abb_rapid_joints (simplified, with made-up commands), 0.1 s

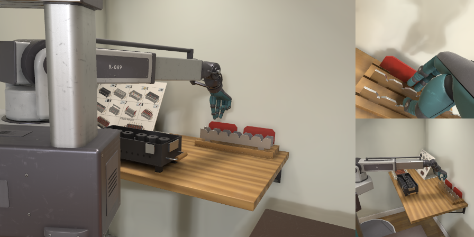R joints 37 87 232 4 -51 -7, 716 -477 147, 0 1 -100, 85 -53 -1, 20, tips 15 30 122, 24 65 123, 6 65 122, -8 31 78, -18 32 70. Torso joints 682. Base. Camera -739 -389 427, 98 6 -20, 6 -100 3
MoveAbsJ [37.4,87.1,232.4,4.3,-50.8,-7.0], v10, fine, tool0;
g_MoveTo 20.4;
Set_thumb [15.4,30.0,122.3];
Set_index [23.9,65.5,123.1];
Set_middle [5.9,65.2,122.4];
Set_ring [-8.3,31.2,78.2];
Set_little [-18.3,32.4,70.5];
Set_torso [681.9];
Set_base [0.0,0.0,0.0];

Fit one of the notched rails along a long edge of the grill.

MoveAbsJ [39.3,86.9,247.2,7.8,-50.4,-12.7], v600, fine, tool0;
g_MoveTo 20.1;
Set_thumb [15.2,30.1,121.8];
Set_index [23.8,65.3,122.7];
Set_middle [5.9,65.3,122.4];
Set_ring [-8.3,31.1,77.1];
Set_little [-17.8,32.0,70.5];
Set_base [0.1,-0.1,0.0];
